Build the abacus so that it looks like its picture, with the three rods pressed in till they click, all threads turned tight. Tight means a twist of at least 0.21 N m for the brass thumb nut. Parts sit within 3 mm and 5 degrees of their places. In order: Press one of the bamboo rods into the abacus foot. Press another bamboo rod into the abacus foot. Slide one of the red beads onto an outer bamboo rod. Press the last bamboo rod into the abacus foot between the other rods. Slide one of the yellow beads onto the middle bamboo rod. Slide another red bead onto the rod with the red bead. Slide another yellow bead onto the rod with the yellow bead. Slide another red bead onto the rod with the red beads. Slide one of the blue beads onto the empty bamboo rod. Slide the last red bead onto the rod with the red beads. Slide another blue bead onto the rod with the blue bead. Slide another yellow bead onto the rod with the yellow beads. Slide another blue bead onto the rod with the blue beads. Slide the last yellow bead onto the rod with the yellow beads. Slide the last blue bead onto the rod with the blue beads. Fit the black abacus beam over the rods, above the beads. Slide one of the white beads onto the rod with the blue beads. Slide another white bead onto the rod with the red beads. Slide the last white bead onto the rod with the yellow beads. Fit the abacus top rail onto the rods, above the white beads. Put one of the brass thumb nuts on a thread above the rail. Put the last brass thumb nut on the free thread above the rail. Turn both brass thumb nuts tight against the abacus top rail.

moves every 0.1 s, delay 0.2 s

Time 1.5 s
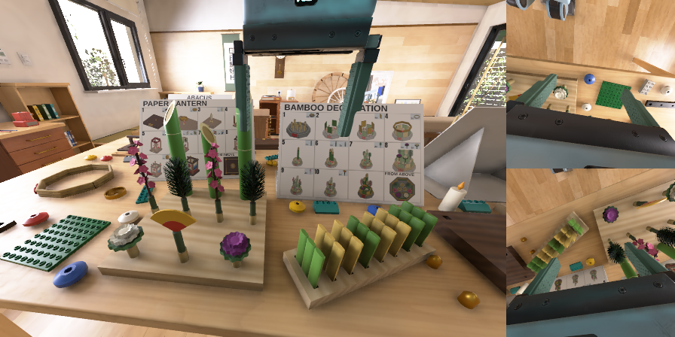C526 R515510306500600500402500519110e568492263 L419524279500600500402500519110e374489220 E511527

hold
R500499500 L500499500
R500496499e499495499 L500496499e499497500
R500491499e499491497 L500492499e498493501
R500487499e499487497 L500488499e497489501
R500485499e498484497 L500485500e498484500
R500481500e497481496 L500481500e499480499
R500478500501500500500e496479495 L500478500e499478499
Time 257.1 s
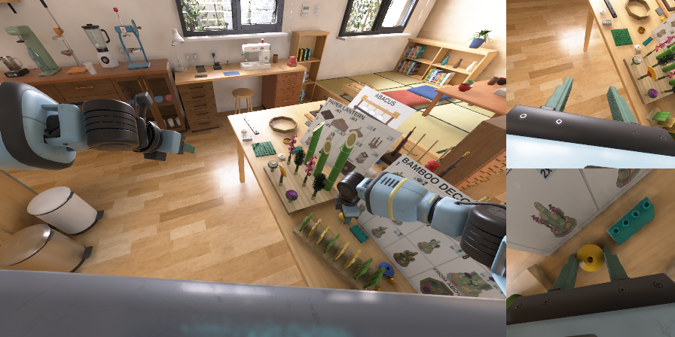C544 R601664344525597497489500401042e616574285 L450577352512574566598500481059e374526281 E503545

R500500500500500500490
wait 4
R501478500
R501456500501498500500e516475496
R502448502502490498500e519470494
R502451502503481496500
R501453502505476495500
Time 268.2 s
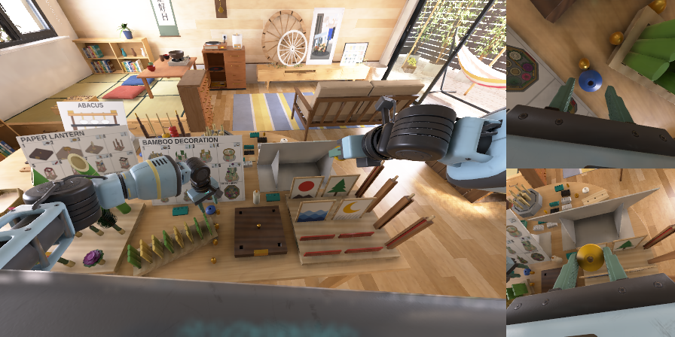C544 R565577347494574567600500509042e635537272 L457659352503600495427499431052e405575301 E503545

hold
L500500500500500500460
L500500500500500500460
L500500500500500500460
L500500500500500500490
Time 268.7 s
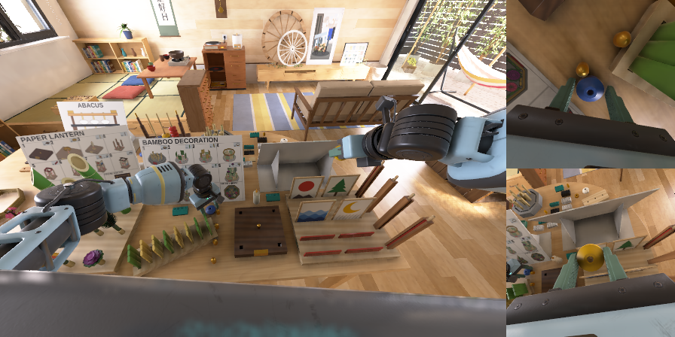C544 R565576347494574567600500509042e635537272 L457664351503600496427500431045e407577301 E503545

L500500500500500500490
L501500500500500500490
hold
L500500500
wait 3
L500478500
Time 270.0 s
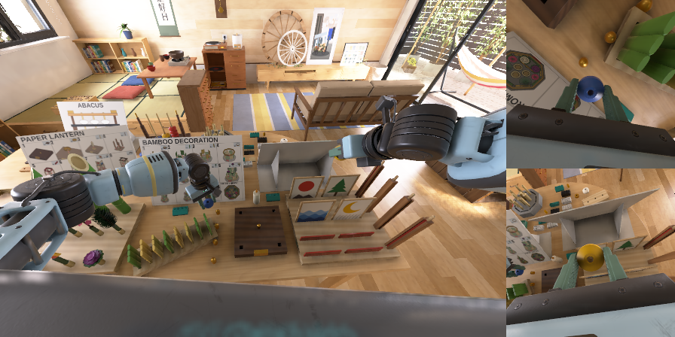C544 R565576347494574567600500509042e635537272 L456650351501600499419500442041e402571302 E503545

L498478501506534505500
L498479500506534505500
L498478501506534505500
L498479501505533505500
L498479501505534504500e489483497
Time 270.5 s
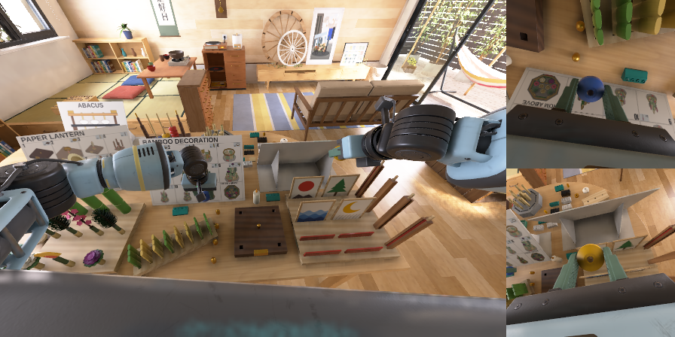C544 R565577347494574567600500509042e635537272 L455638352495599511400495500041e398562302 E503545

L498478501506534504500e488482496
L499478501506534504500e488484495
L499479500505533505500
L500479500505533505500
L500479500506534505500
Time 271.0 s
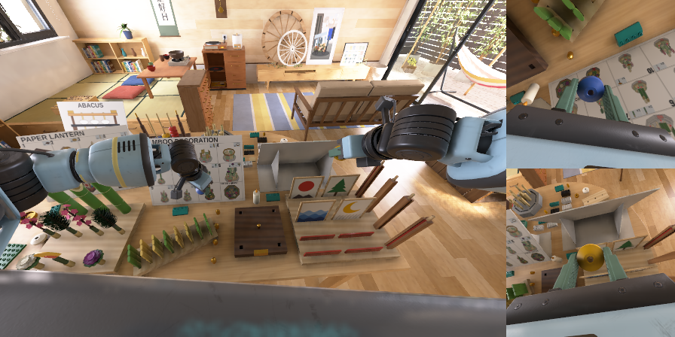C544 R565577347494574567600500509042e635537272 L454626352499597525420484558041e392554300 E503545

L500479501506534504500
L500479500506533505500e488486491
L499478500506532509500e493483495
L497478500507531514500
L497479500507530517500
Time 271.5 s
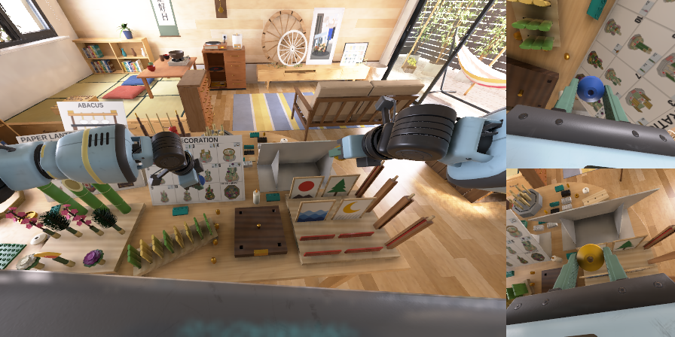C544 R565577347494574567600500509042e635537272 L454615352507594534470470590041e385547295 E503545

L497478501507529517500
L498478501507529517500
L498479500507529517500
L498478501508529517500e497483496
L498477501508529517500e496483494
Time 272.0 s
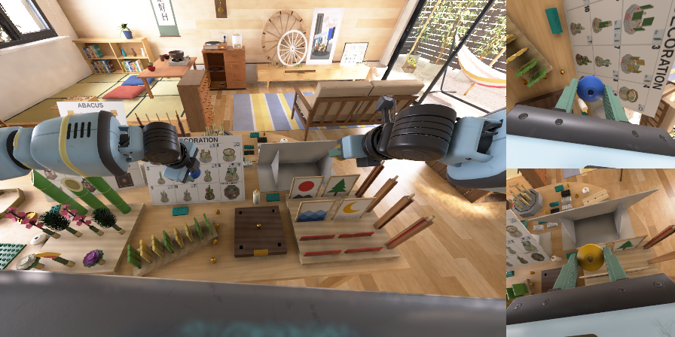C544 R565577347494574567600500509042e635537272 L453603352501590544533458585041e384539294 E503545

L498478501507529517500e495485493
L499478500507529517500e494487492
L499479501507529516500e493488491
L500477501508530516500
L499478500508530517500
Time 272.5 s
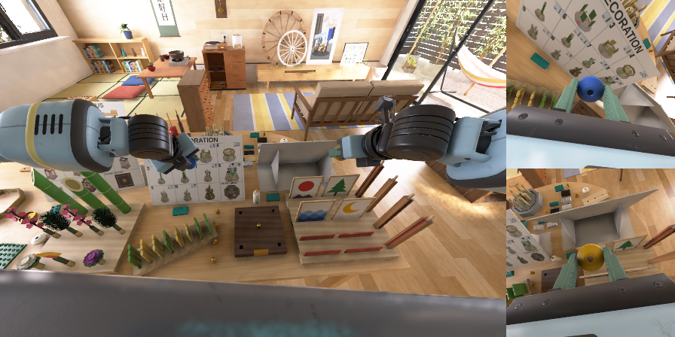C544 R565577347494574567600500509042e635537272 L452592353500583555579465551041e382532291 E503545

L500477500508530517500
L499478500507529517500
L500480500507527515500
L500488500504517509500
hold
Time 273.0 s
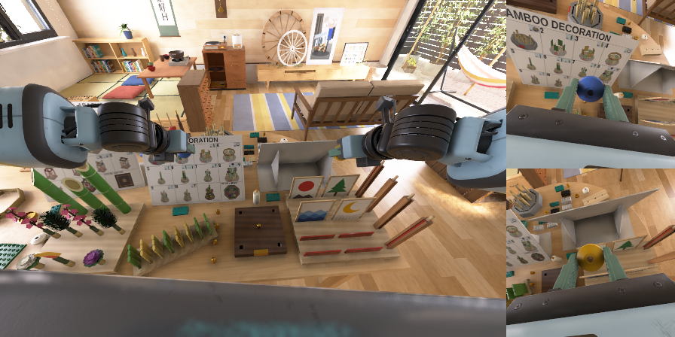C544 R565577347494574567600500509042e635537272 L451579353510575565599494492041e377526285 E503545

L500500500500501501500
hold
hold
hold
B499498496
B498494488
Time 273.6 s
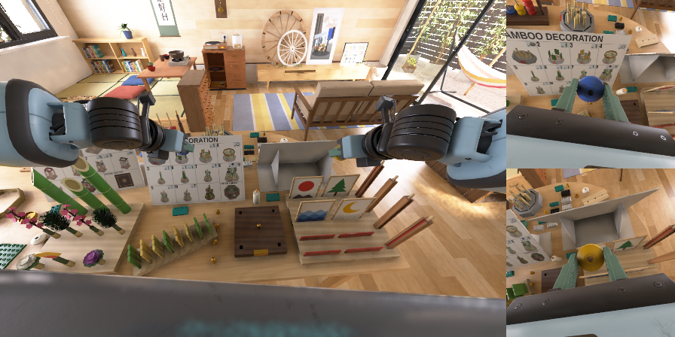C544 R565577347494574567600500509042e635537272 L451577353513574566598500481041e375525283 E503545

B497488480
B495484471
B493480464
B492476456
B491472451
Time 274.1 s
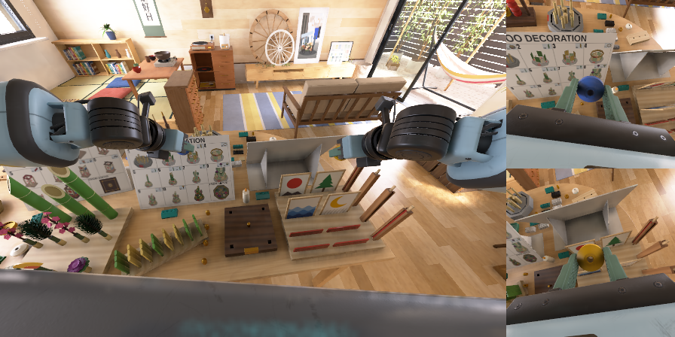C544 R565577347494574567600500509042e633537274 L452577353513574566598500481041e374525281 E503545

B490470445
B488468441
B487465436
B487463433
B487463432
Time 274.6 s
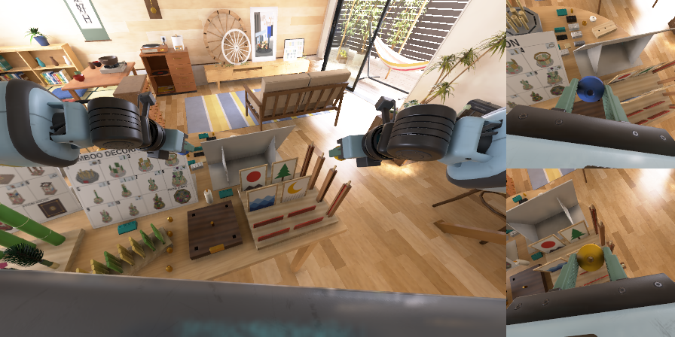C544 R565577347494574567600500509042e632537276 L451577352513575565598500481041e372525280 E503545

B487463432
B487463432
B487464434
B487466437
B488468441
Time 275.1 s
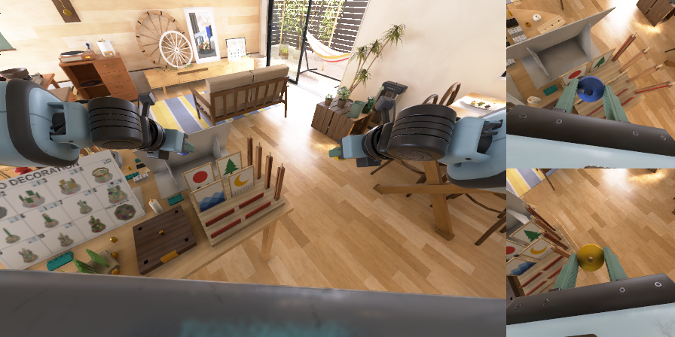C544 R565577347493574567600500510042e631537276 L451577353513575566598500481041e372525280 E503545

B490470446
B491473451
B492477458
B494481465
B496485473
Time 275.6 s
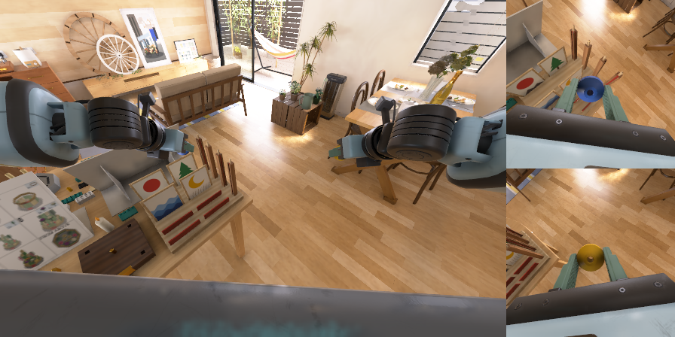C544 R565577347493574567600500510042e632537275 L451577353512574566598500481041e373525281 E503545

B497490481
B498495490
B500498497
B504497501
B509493502
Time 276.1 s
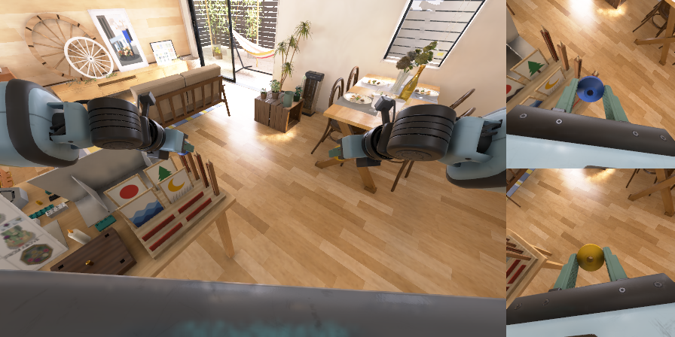C544 R565577347493574567600500510042e634537272 L451577353512574566598500482041e375525283 E503545

B514488502
B519484502
B524481503
B529478505
B533475506
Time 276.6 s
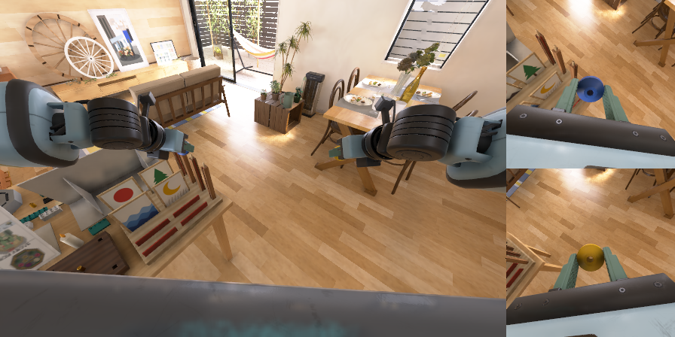C544 R565577347494574567600500509042e633537271 L451577353513574566598500481041e374525282 E503545

B536472506
B540470506
B543467506
B545466507
B547464507
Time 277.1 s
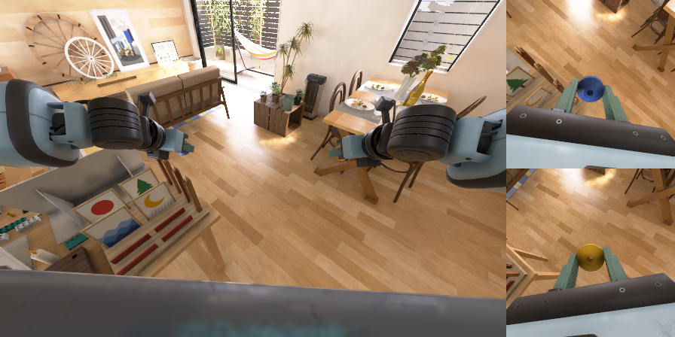C544 R565577347494574567600500509042e633537270 L451577353513574566598500481041e374525281 E503545

B548463508
B550461508
B550461508
B551461508
B550462508
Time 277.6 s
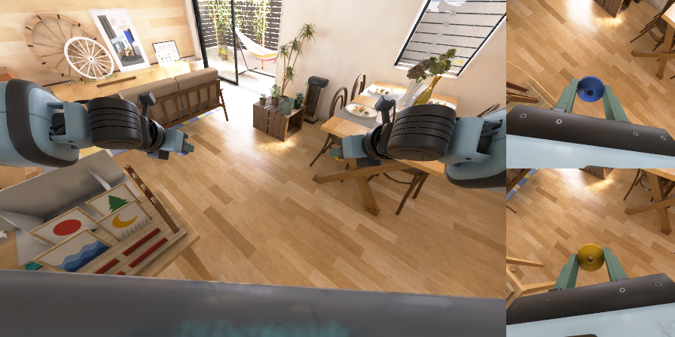C544 R565577347494574567600500509042e632537269 L451577353513574566598500481041e373525281 E503545

B549463508
B547464507
B544466507
B542468507
B539470506
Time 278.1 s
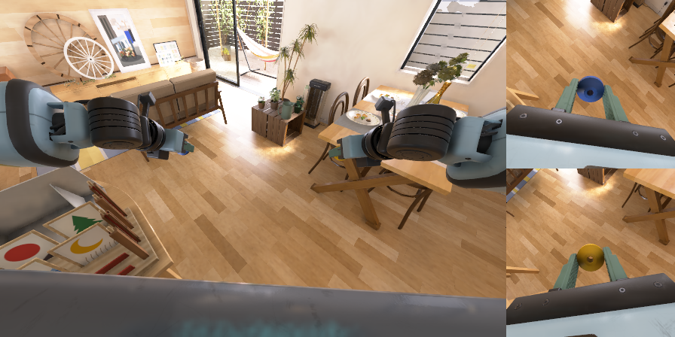C544 R565577347494574567600500509042e633537269 L451577352513574566598500481041e373525280 E503545

B536472505
B532475505
B528479505
B523482504
B519486503
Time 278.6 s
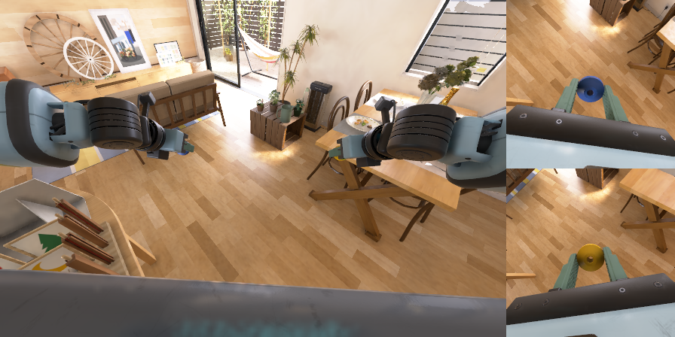C544 R565577347493574566600500509042e633537270 L451577352513574566598500481041e374525281 E503545

B514490502
B509493501
hold
B502499501
B504499503
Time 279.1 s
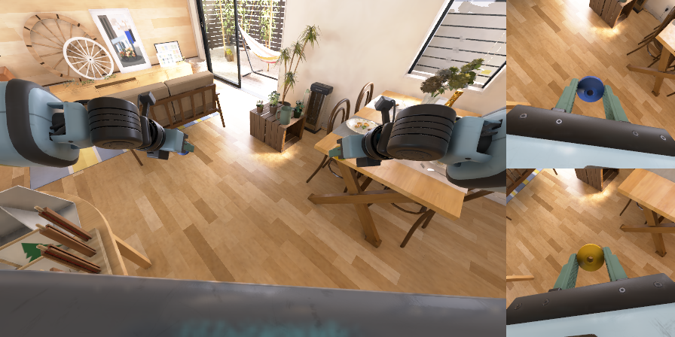C544 R565577347493574566600500509042e634537272 L451577352513574566598500481041e375525282 E503545

B508498506
B512497509
B516496511
B519495513
B522495516
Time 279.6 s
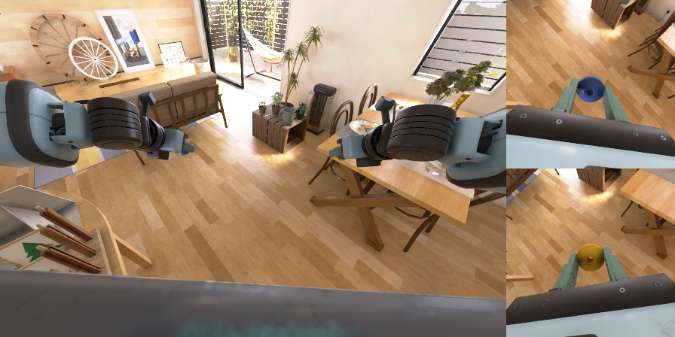C544 R565577347494574567600500509042e635537271 L451577353513574566598500481041e375525282 E503545

B526494519
B529493521
B532492523
B535492525
B538491528
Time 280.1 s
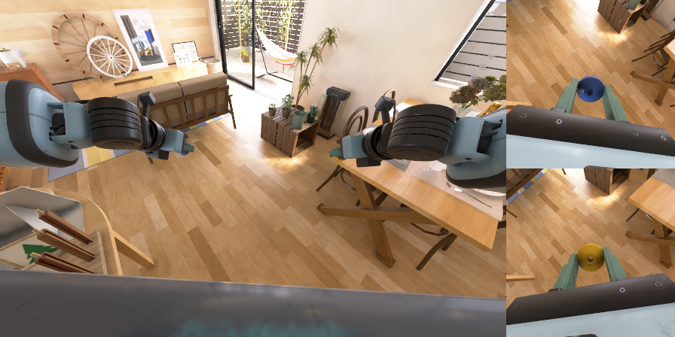C544 R565577347494574567600500509042e635537269 L451577353513574566598500481041e375525282 E503545

B541491530
B545490532
B548490534
B550489536
B552488538
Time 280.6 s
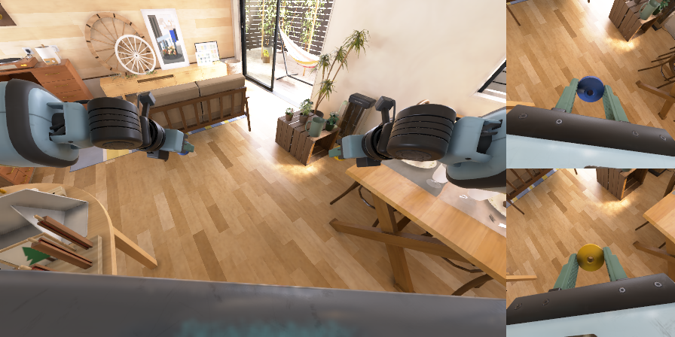C544 R565577347494574567600500509042e634537268 L451577353513574566598500481041e375525282 E503545

B554488539
B557488541
B560487543
B562487544
B564487545
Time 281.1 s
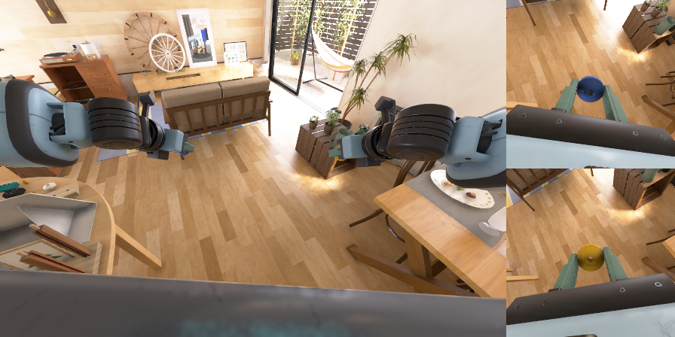C544 R565577347494574567600500509042e634537267 L451577353513574566598500481041e375525282 E503545

B565486547
B567486549
B569486550
B571485550
B572485551
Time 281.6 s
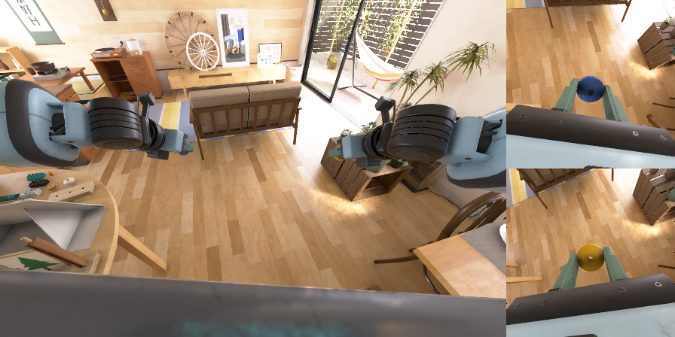C544 R565577347494574567600500509042e634537266 L451577353513574566598500481041e375525282 E503545

B573485552
B573485553
B574485553
B575485554
B576485554
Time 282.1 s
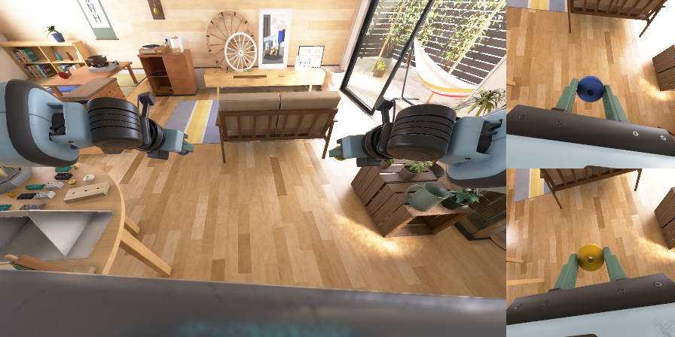C544 R565577347494574567600500509042e634537266 L451577353513574566598500481041e375525281 E503545

B576484554
B576484554
B575485554
B575485555
B575485554
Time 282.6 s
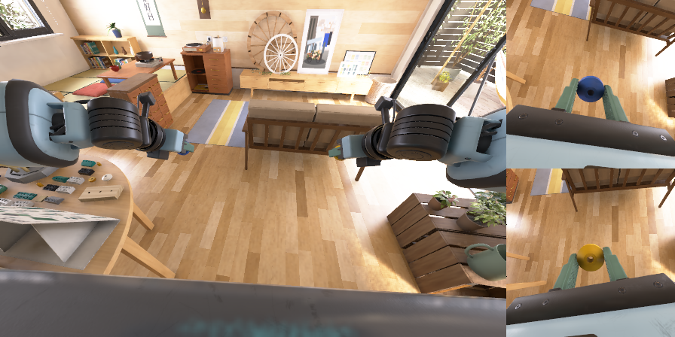C544 R565577347494574566600500509042e634537265 L451577352513574566598500481041e375525281 E503545

B574485553
B573485552
B572485552
B571485551
B570485550
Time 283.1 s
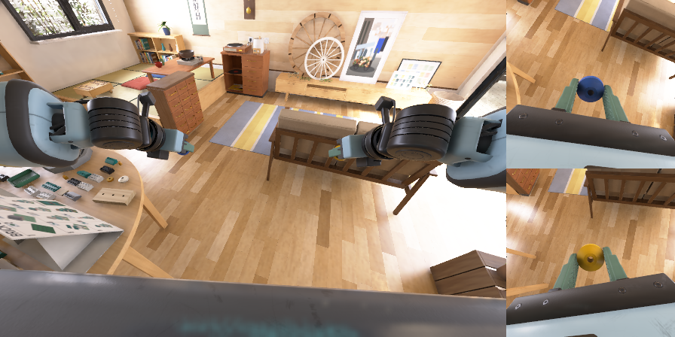C544 R565577347494574566600500509042e634537266 L451577352513574566598500481041e375525281 E503545

B569486549
B567486548
B565486547
B563487546
B562487545
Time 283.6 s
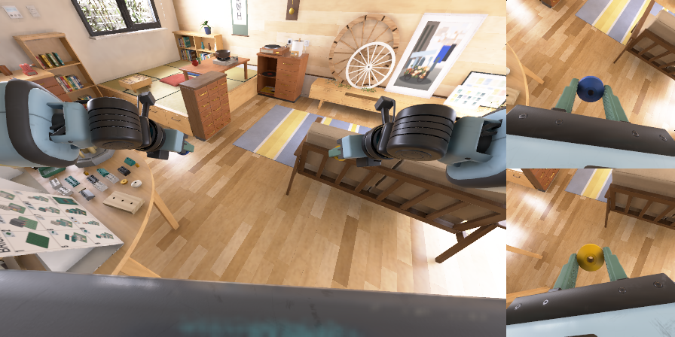C544 R565577347494574566600500509042e634537266 L451577352513574566598500481041e375525281 E503545

B559487542
B556488540
B554488539
B552489538
B550489536
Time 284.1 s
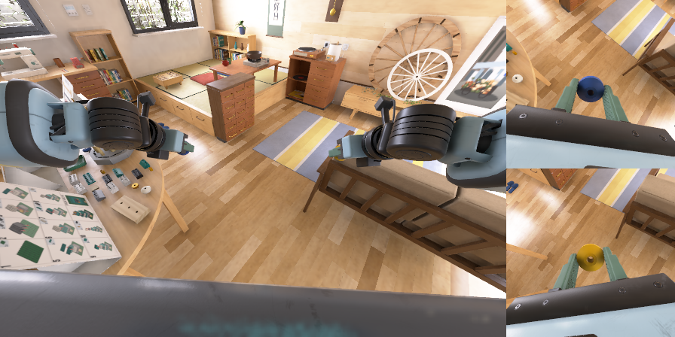C544 R565577347494574566600500509042e634537267 L451577352513574566598500481041e375525281 E503545

B546490533
B543490531
B540491529
B538491527
B534492524
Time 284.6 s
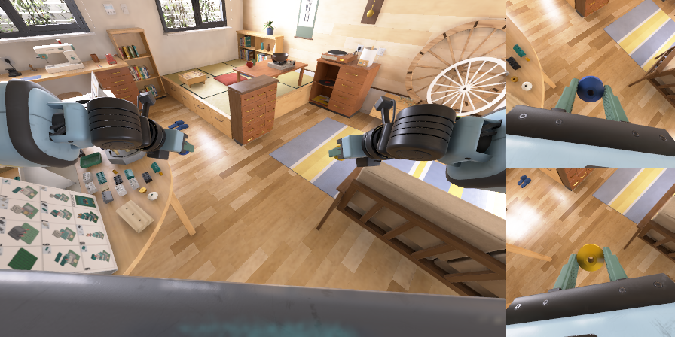C544 R565577347494574566600500509042e634537268 L451577352513574566598500481041e375525282 E503545

B531493522
B528493520
B525494518
B521495516
B518496513
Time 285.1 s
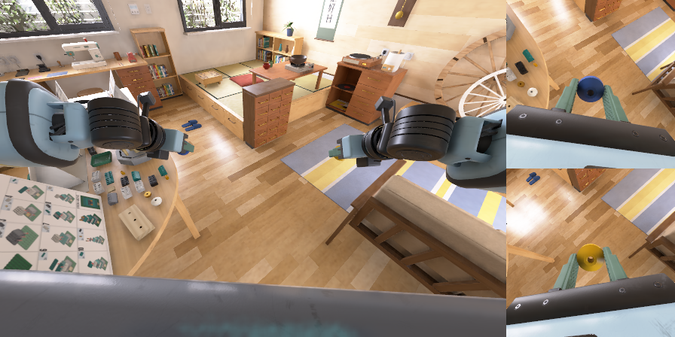C544 R565577347494574567600500509042e635537270 L451577353513574566598500481041e375525282 E503545

B514496510
B510497508
B507498505
hold
B503500501
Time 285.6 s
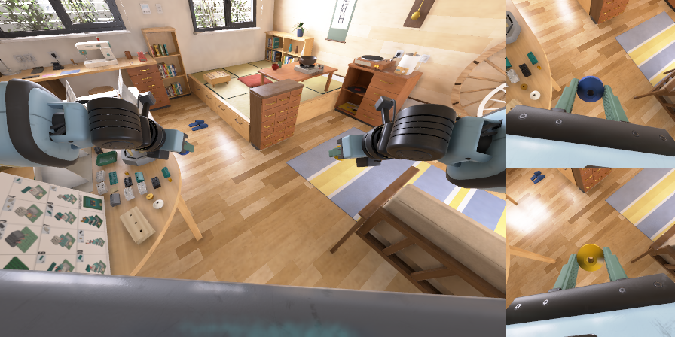C544 R565577347494574566600500509042e634537271 L451577352513574566598500481041e375525282 E503545

B505499502
B511497503
B517495504
B523494505
B528493507
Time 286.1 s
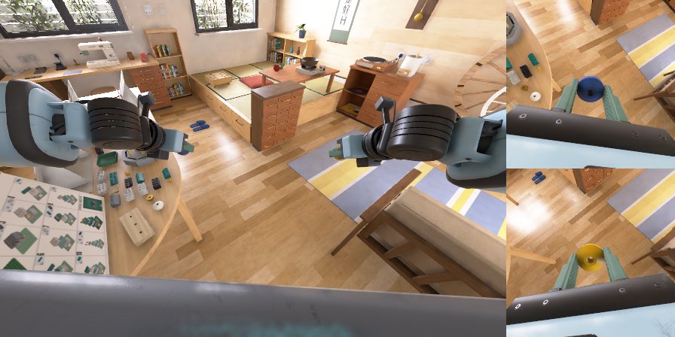C544 R565576347494574567600500509042e635537272 L452577353513574566598500481041e376525283 E503545

B532492508
B537491509
B542489510
B547488511
B551487512
